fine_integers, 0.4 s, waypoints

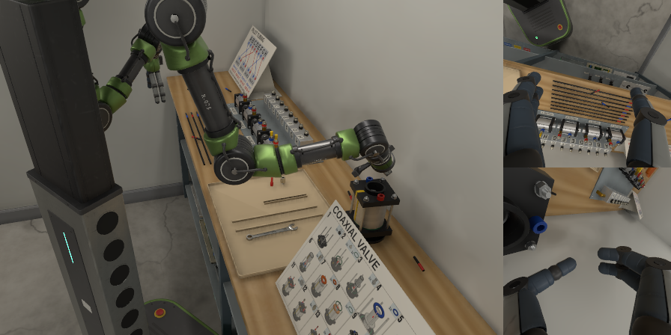R 558 -494 1109, 73 50 -47, -11 76 64, 28, tips 0 -23 130, 12 22 130, -12 22 131. L 414 320 1136, 0 0 -100, 42 91 0, 126, tips 0 75 145, 12 -74 147, -12 -74 147. Base. Camera -518 -900 1780, 65 52 -55, 63 -78 1
55837,-49406,110860,2289,21623,8488,2800,0,-2310,12955,1151,2182,13042,-1152,2218,13075,41395,31960,113588,6794,30657,4,12610,0,7517,14544,1152,-7408,14653,-1151,-7408,14653,0,0,0

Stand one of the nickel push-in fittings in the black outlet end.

49474,-56775,108208,-10,26785,4279,2810,0,-2347,12990,1152,2198,13044,-1151,2196,13068,41394,31977,113582,6795,30660,8,12610,0,7519,14542,1151,-7410,14652,-1151,-7410,14652,-11,-7,-2
